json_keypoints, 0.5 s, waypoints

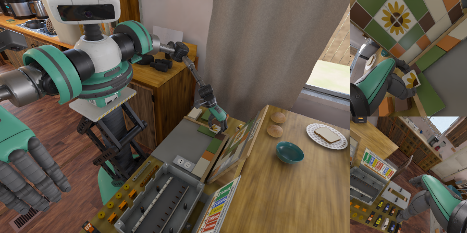R 408 -435 1291, 0 -1 -100, 100 0 0, 96, tips 15 -12 123, 21 106 124, 4 106 125, -13 107 122, -28 104 102. L 504 270 854, 0 1 -100, -99 12 0, 47, tips 15 -16 124, 24 -78 125, 6 -78 125, -10 -41 57, -21 -41 52. Base. Camera 680 -457 1556, -39 64 -66, 85 53 2
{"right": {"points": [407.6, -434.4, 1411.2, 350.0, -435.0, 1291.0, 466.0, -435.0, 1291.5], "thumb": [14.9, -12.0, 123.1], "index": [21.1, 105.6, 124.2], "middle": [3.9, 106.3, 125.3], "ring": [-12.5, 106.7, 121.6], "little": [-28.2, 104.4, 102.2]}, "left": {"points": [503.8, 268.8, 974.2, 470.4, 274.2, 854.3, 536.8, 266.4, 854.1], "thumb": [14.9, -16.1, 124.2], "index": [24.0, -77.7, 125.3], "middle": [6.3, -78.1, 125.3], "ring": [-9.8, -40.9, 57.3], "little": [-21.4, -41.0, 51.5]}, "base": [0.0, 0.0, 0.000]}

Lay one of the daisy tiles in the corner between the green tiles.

{"right": {"points": [407.6, -434.6, 1411.0, 350.2, -435.2, 1290.8, 466.2, -435.2, 1291.3]}, "left": {"points": [468.2, 200.1, 962.6, 441.6, 202.0, 842.7, 494.0, 201.4, 842.5], "thumb": [15.8, -29.0, 122.5], "index": [22.7, -70.2, 124.5], "middle": [6.1, -71.7, 124.1], "ring": [-10.4, -42.6, 56.1], "little": [-21.0, -41.0, 51.3]}, "base": [-0.1, 0.0, 0.000]}
